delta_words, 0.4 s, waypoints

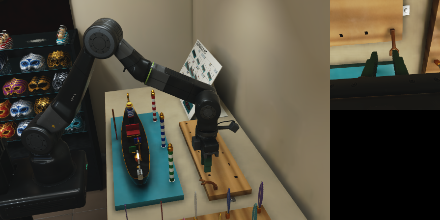R 103 689 825, -1 100 0, 17 1 -99, 29. Base. Camera 805, -2 50 87, 100 5 0

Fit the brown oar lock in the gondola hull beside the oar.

R right 16 down 24 near 20 tipright 1 B500500500
